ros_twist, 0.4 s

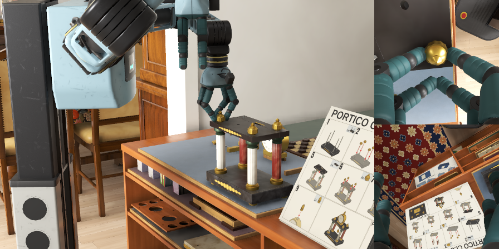R 268 -231 424, 0 0 -100, 0 100 0, 112, tips 19 -66 131, 19 66 131, -19 66 131, -19 -66 131. L 327 181 207, 0 0 -100, -92 -38 0, 19, tips 19 17 131, 19 -18 131, -19 -5 127, -19 6 127. Base. Camera 276 -1463 603, -2 97 -25, 100 1 -2

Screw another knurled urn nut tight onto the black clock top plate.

right_twist: {linear: {x: 0.000, y: 0.001, z: 0.000}, angular: {x: 0.00, y: 0.00, z: 0.00}}
right_gripper: {position: 0.112}
right_thumb: {thumb_x: 0.000, thumb_y: 0.000, thumb_z: 0.000}
right_index: {index_x: 0.000, index_y: 0.000, index_z: 0.000}
right_middle: {middle_x: 0.000, middle_y: 0.000, middle_z: 0.000}
right_ring: {ring_x: 0.000, ring_y: 0.000, ring_z: 0.000}
left_twist: {linear: {x: 0.036, y: -0.007, z: 0.000}, angular: {x: 0.01, y: -0.01, z: -2.04}}
left_gripper: {position: 0.004}
left_thumb: {thumb_x: 0.000, thumb_y: 0.000, thumb_z: 0.000}
left_index: {index_x: 0.000, index_y: 0.000, index_z: 0.000}
left_middle: {middle_x: 0.000, middle_y: 0.000, middle_z: 0.000}
left_ring: {ring_x: 0.000, ring_y: 0.000, ring_z: 0.000}
cmd_vel: {linear: {x: 0.000, y: 0.000}, angular: {z: 0.000}}
